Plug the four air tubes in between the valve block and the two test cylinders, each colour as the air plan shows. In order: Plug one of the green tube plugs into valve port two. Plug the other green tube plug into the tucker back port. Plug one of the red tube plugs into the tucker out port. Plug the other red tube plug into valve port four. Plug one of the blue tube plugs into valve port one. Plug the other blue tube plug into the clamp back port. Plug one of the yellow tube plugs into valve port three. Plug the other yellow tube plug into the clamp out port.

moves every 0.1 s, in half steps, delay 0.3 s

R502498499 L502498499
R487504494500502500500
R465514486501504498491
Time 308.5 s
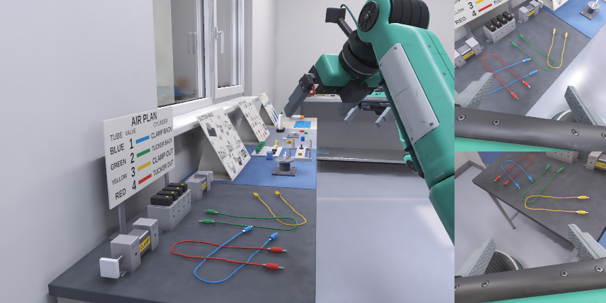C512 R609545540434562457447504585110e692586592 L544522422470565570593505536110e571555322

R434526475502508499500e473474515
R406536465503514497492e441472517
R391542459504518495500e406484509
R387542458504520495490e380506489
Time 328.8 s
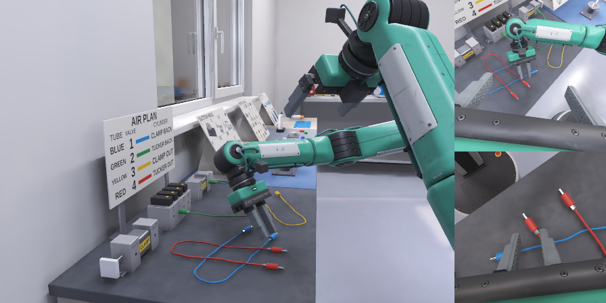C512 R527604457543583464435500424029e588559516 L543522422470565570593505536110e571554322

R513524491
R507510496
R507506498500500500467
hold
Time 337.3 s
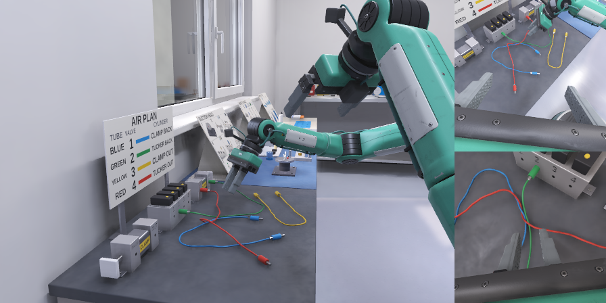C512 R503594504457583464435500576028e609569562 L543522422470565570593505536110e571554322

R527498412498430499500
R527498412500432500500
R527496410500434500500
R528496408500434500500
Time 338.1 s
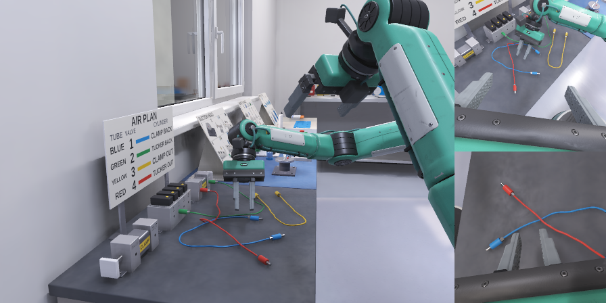C512 R513594467505583444400500492028e594563537 L543522422470565570593505536110e571554322

R520548437500466500500
R512544464500484500500
R508528488
hold
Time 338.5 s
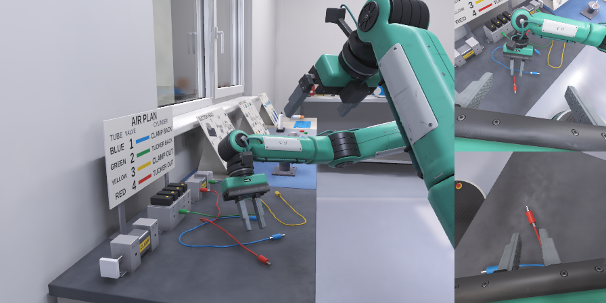C512 R518600448524582449410500457028e589561518 L543522422470565570593505536110e571554322

hold
hold
R508522486500498500500
R514544473
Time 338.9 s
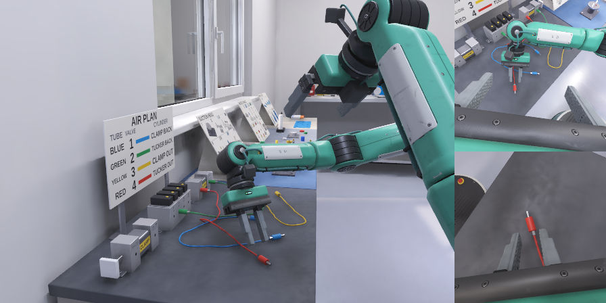C512 R519604447525582450411500455028e589563516 L544522422470565570593505536110e571554322

R514542473
R510522486
R508508494
R504504499499500502472
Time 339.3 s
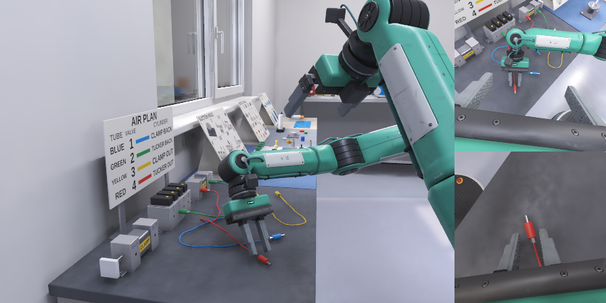C512 R521611442526582450411501454028e589566513 L543522422470565570593505536110e571554322

hold
hold
hold
R501498498
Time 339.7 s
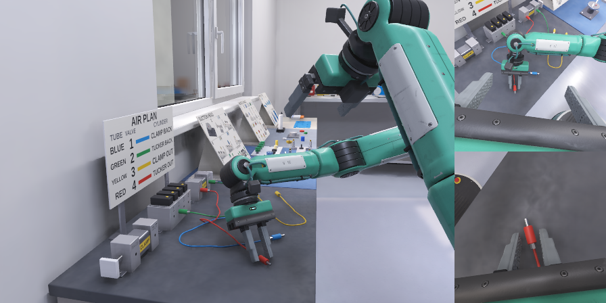C512 R521612442526583450411500454013e590567513 L544522422470565570593505535110e571554322

R499478502500504500500
R499450510500510500500e498492514
R492424527500528500500
R486416544500546500500
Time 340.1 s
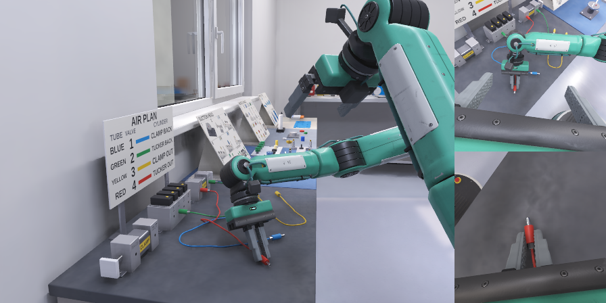C512 R521609442525583450410500456013e589566513 L543522422470565570593504536110e571554322

R476438564500558500500
R468470576498564499500
R465492581498568499500
R465498580500570500500
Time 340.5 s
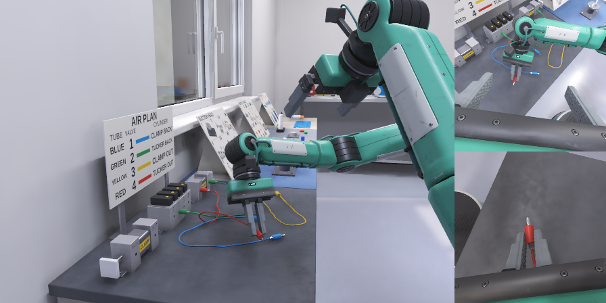C512 R517596450509583445401500484013e591565527 L544522422470565570593505536110e571554322

R468498576500570500500
R469498574499570502500e528516549
R469500572499570502500
R469502572500572500500
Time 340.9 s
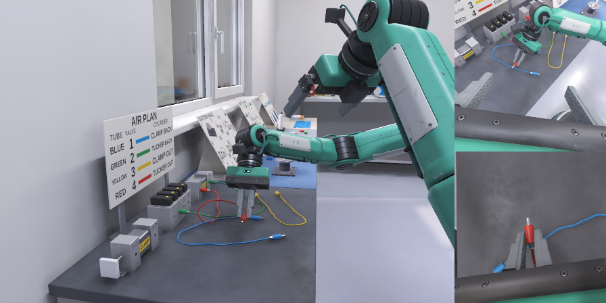C512 R508595469477583449409500541013e598568543 L543522422470565570593505536110e571554322

R469500574500572500500
R468500576500572500500
R466498576500570500500
R466498578500570500500
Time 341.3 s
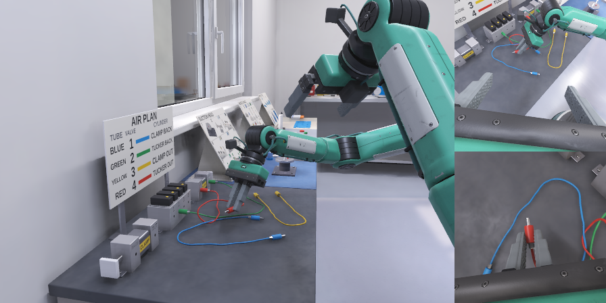C512 R501596485454583467442500581013e603570551 L543522422470565570593505536110e571554322

R465500581500568500500
R464504583500568500500
R460520584500564500500e487502473
R457538577500556500500
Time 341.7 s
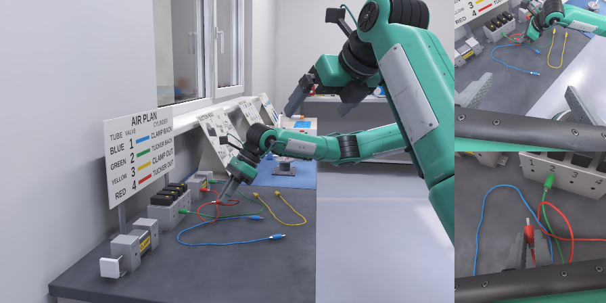C512 R494596499445583490483500598013e603568552 L543522422470565570593505536110e571554322

R460542553500536500500
R462532531501516502500
R475516514
R488502505500500500500
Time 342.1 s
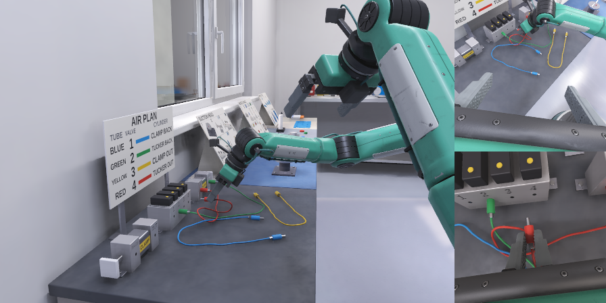C512 R484604515446583513523500597013e599568546 L543522422470565570593505536110e571554322

hold
R500498500
hold
hold
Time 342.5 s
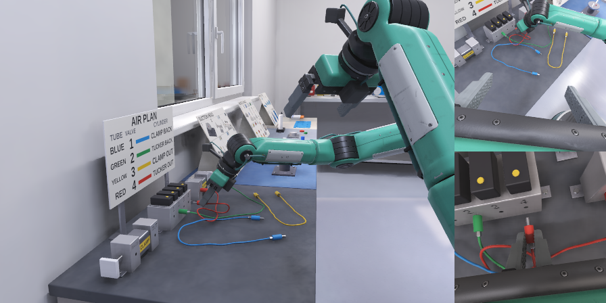C512 R481605517445583513523500597013e598567544 L543522422470565570593505536110e571554322

R491498504
R481498507
R484498506
R493498504
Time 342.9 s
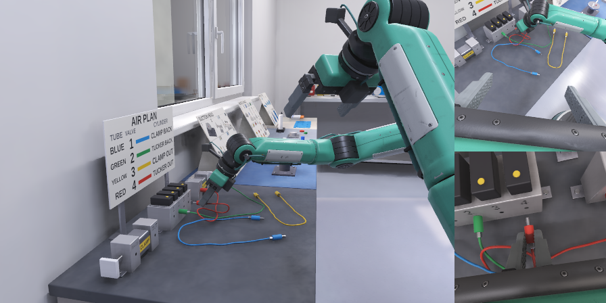C512 R479605517446583513523500597013e597567543 L544522422470565570593505536110e571554322

R497498503
R495496503
R493498502
R493498502
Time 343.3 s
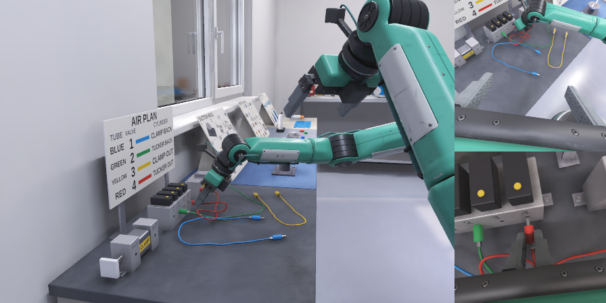C512 R477606518446583513523500597013e596565540 L543522422470565570593505536110e571554322

hold
hold
hold
R493498502
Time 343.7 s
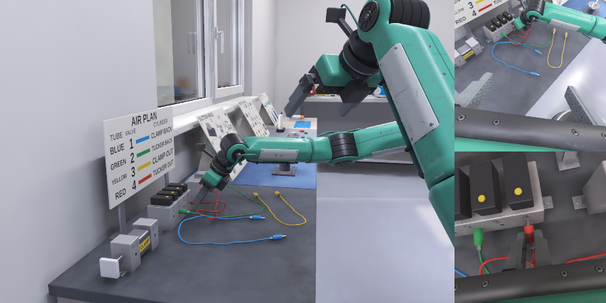C512 R476605518446583513523500597013e595565539 L544522422470565570593505536110e571554322

R486498504
R484498506
R482498505
hold
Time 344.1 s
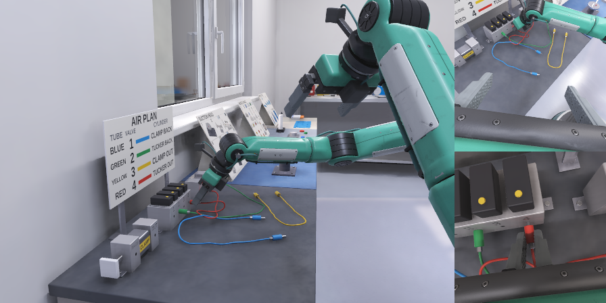C512 R475605518446583513524500597013e594564537 L544522422470565570593505536110e571554322

hold
R499498502
R506498500
hold
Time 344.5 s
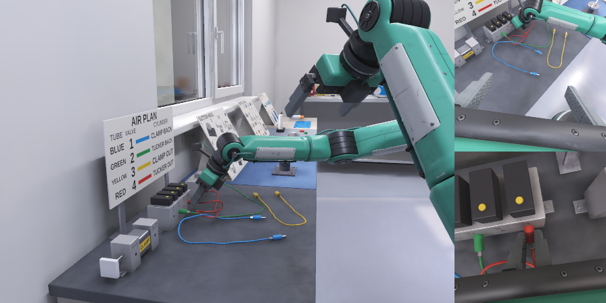C512 R474605519447584513524500597013e593562535 L544522422470565570593505536110e571554322

hold
hold
hold
R504498499500500500515
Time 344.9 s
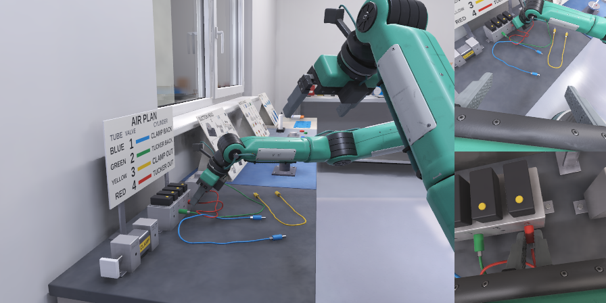C512 R474605519445583513523500597013e594563537 L543522422470565570593505536110e571554322

hold
hold
hold
R506496500 L501500504500500500497
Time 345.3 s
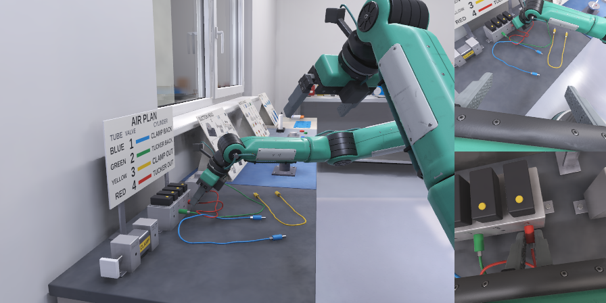C512 R474605518446583514524500597028e594563537 L543522422470565570593505536110e571554322

R515482498 L497514518498506499500
R528464497 L494532538498512499493
R549446503 L485552560496522499500
R570438511500498500500 L481568576494532498491
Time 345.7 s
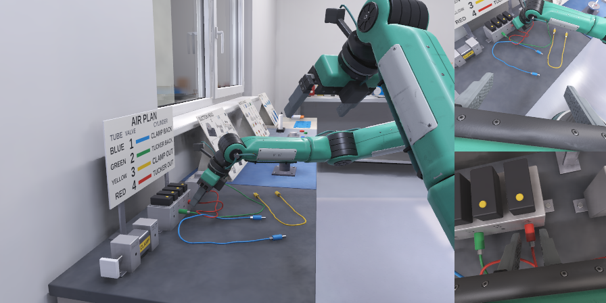C512 R476603518445583514523500597028e594564539 L543524424472566570594505533101e570555323

R591450530498496499500 L479574581492538498500
R603468548499496498500 L479574581490542497490
R610476558499496496500 L479574581490546499500
R610480558499494496500 L478572579489548501490
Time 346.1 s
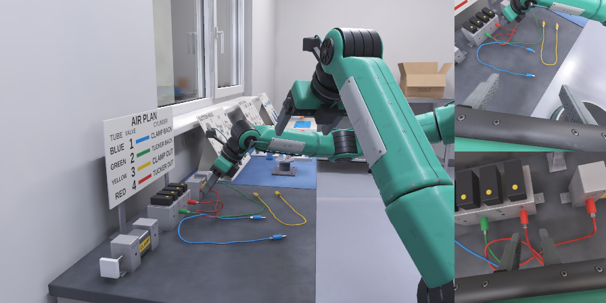C512 R492592522445583512522500598028e602565553 L538539440491569572600504509083e564563334

R608480559499494498500 L478572577489550501500
R608480559501494496500 L481570576489552501490
R608478558501494496500 L481570576489552503500
R610480558499492496500 L481568576490550506490
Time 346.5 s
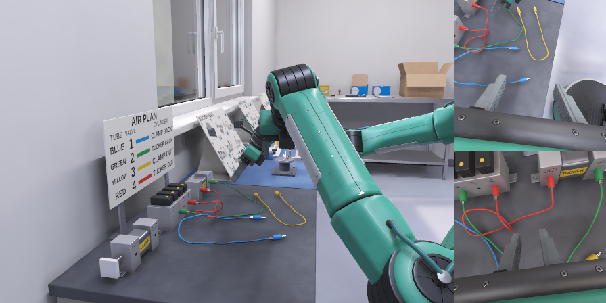C512 R511588533446583510518500598028e618568573 L533553455514574566597503476072e557569352

R610480558499492496500 L481568574490550506500
R608482558499494496500 L479568573490550506491
R608480558499494496500 L479570575492548508500e484474608
R608480558499494496500 L479572575493546509492e489464607
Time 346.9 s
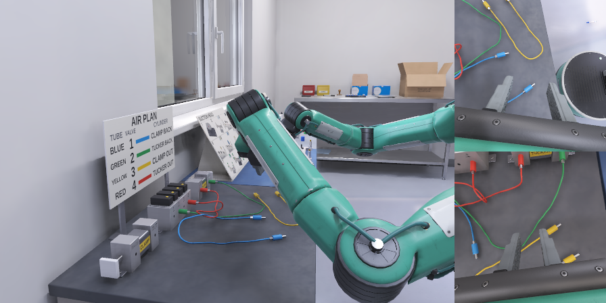C512 R534584545447585507513500599028e638567588 L528568471535579550581501441052e552569374

R609478556499494496500 L477572575493544509500
R609480556501494496500 L477574575493542509494
R607480555501494498500 L478576571495536509500
R602480552499496498500 L480578565497530510500
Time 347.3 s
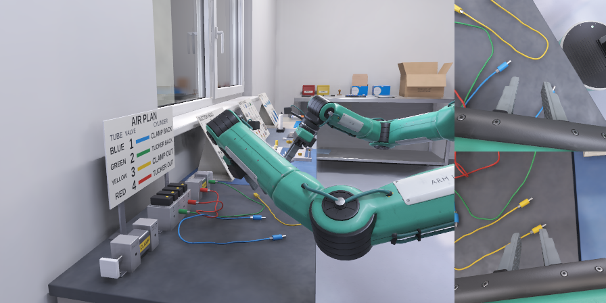C512 R557580558449586505509500600028e662561599 L523583488546583530555500416035e550563397

R582482540 L485566546498518508500
R559486527501498498500 L490548526499508504500
R530492513 L493526509501502502500
R510496503 L498508501
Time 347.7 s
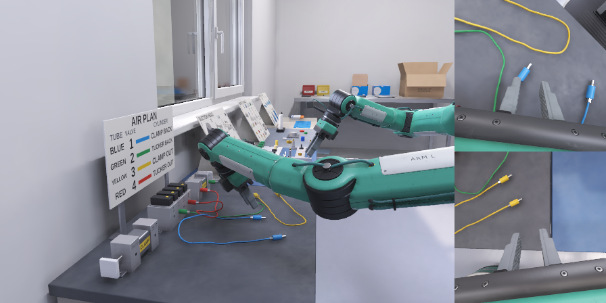C512 R579576570450586503506500600028e687551604 L519601503548586517534499406029e554557422

hold
hold
hold
hold
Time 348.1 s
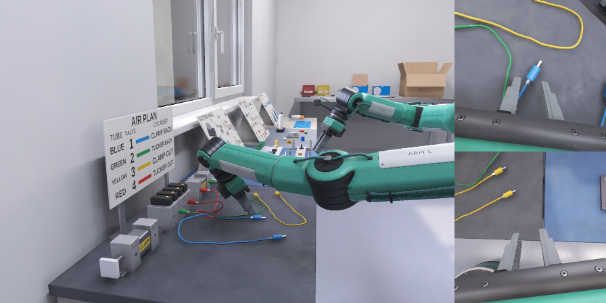C512 R581575571450587503506500600028e693548604 L518603504548586517534500406029e556557426

L504498495
L504496495
L504496495
hold
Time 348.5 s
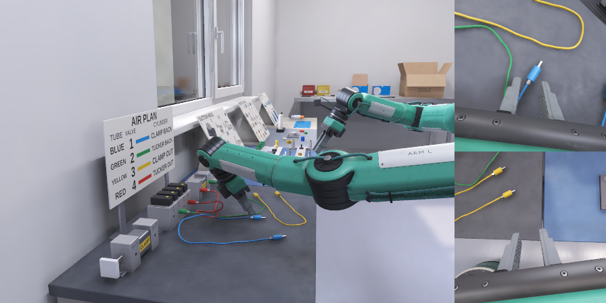C512 R581575571450587503506500600028e693548604 L518603504547586517534500406029e556557426

hold
L517512499500506500503
L527526499500508500500
L525528501500506500500
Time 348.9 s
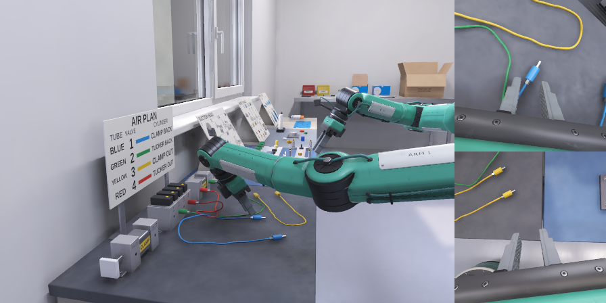C512 R581575571450587503506500600028e693548604 L518603503547586517534500406029e555557425

L516518500
L510510501
L504504499500500500468
hold
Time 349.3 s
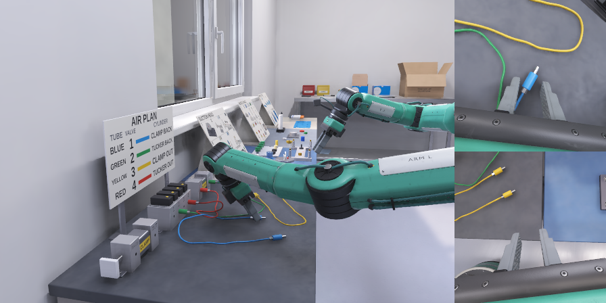C512 R581575571450587503506500600028e693548604 L523608504548587515530500405032e556561424

hold
hold
L501498496
L498478493500494500500
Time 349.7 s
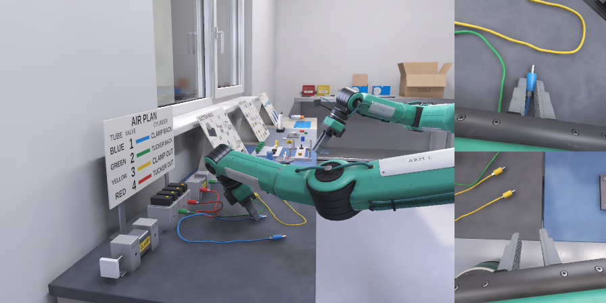C512 R581575571450587503506500600028e693548604 L523608504548586515530500405013e556562424

L492454492499486502500
L484440491499464502500
L475440487500440500500
L466456482502428499500
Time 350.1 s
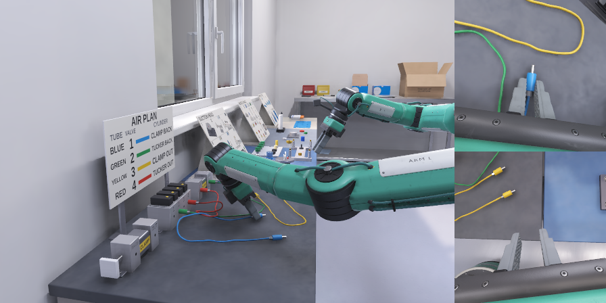C512 R581576571450587503506500600028e693548604 L522604504547587517534500406013e555561421

L460470480502424501500
L458484480500424500500e493524436
R502498499 L458492480500424500500e498526441
L460500480500424500500e501524446
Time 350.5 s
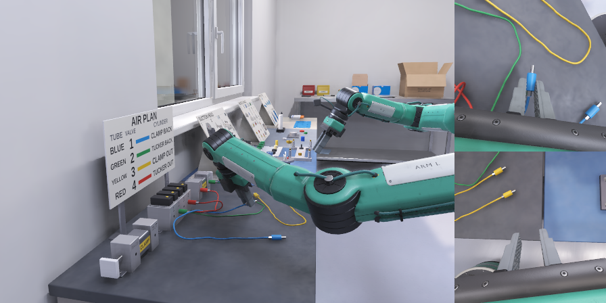C512 R581575571450587503506500600028e693548604 L515595501533587537575500433013e551563406

L460500480500424500500e503520453
L460500480500424500500
L462500481500426500500
L464500481499426502500
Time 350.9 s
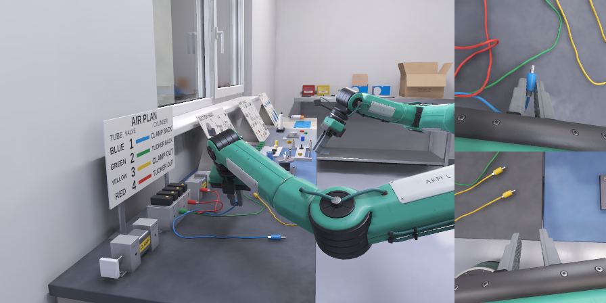C512 R581575571450587503506500600028e693548604 L506594497508587549599500484013e551568393

L462498479499424502500
L460498480500424500500
L458500480500424500500
L456502479499424502500e503504526
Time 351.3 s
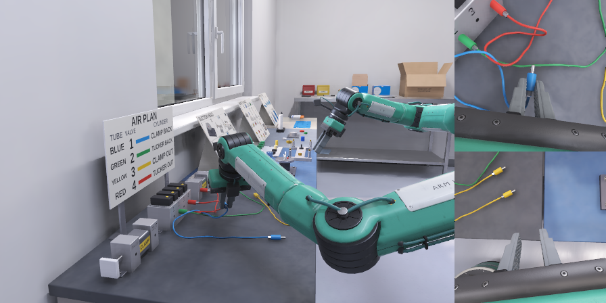C512 R581575571450587503506500600028e693548604 L496595493478587544589500545013e551569388

L455504477499426502500
L452516478499426502500
L448524479499430502500
L449528488500452500500
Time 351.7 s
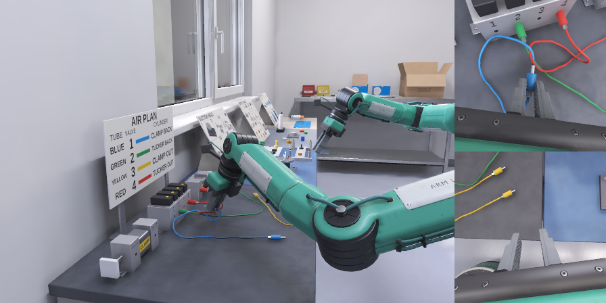C512 R581575571450587503506500600028e693548604 L488595489459587529558500582013e551569392

L455524496500478500500
L471514500500492500500
L485502500
L496496501
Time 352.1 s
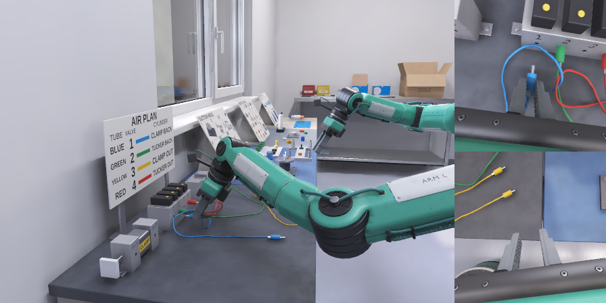C512 R581576571450587503506500600028e693548604 L476601487452587513525500597013e552568401

hold
hold
hold
hold
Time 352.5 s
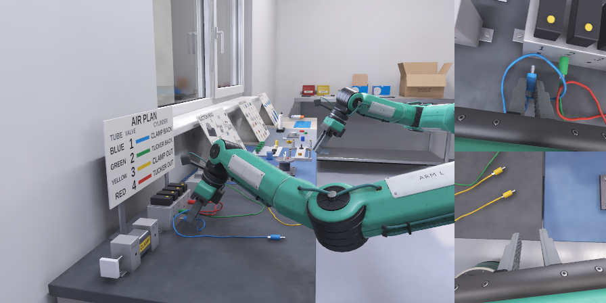C512 R581575571450587503506500600028e693548604 L474601487452587512524500597013e552567403

L495494503501500504500
L490490507502500509500
L485492508
L484496504
L489498501
L496498501
